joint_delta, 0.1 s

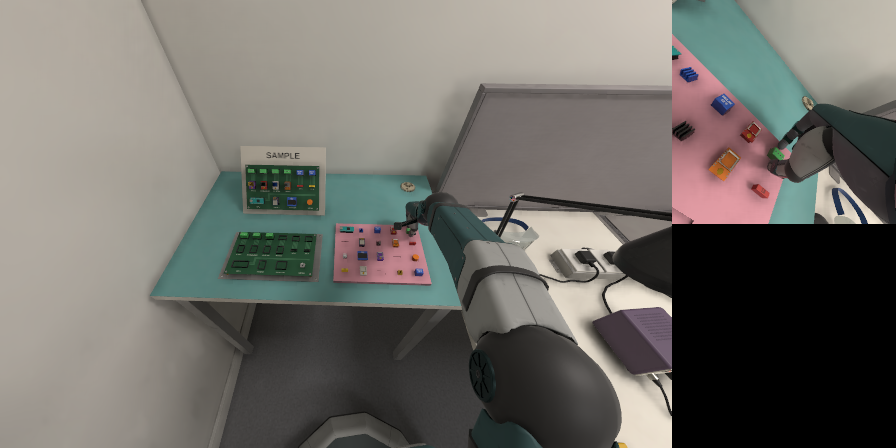R joints -75 45 70 27 -9, 239 695 27, 9 -1 -100, 14 99 0, 11, tips 15 29 124, 15 65 126, 6 44 74. Torso joints 477. Base. Head 83 49. Camera -51 250 605, 7 65 -76, 99 -11 0

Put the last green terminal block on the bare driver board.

R500501499501500495t500505500i500494500m500500500 B500500500 E500500
